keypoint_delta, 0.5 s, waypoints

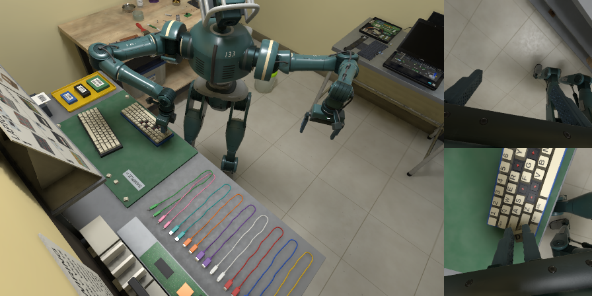R -199 944 810, -16 99 4, 24 0 97, 15. L 432 757 668, 0 100 0, -97 0 24, 110. Base. Camera 1825, 6 80 60, 100 -8 0

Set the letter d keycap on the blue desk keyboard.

R446505541529500476478500459 L500500500
